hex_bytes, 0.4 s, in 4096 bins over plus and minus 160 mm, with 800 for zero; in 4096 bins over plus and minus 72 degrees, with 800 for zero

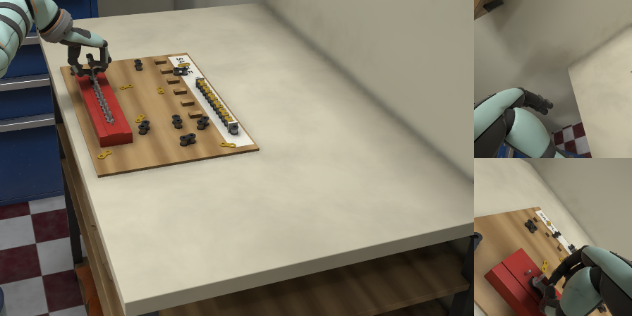R -255 553 1151, 8 100 1, 91 -8 41, 0, tips 15 31 90, 16 45 92, 6 37 54. L -416 251 1427, 0 100 0, -73 0 -69, 81, tips 13 10 103, 18 -89 104, 3 -90 105. Camera 1426, 2 54 84, 100 -4 0

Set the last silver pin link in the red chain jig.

7FE8008208228587B6FEE8008008008008008008008008007FF800800800800800000800800800800800800800800800
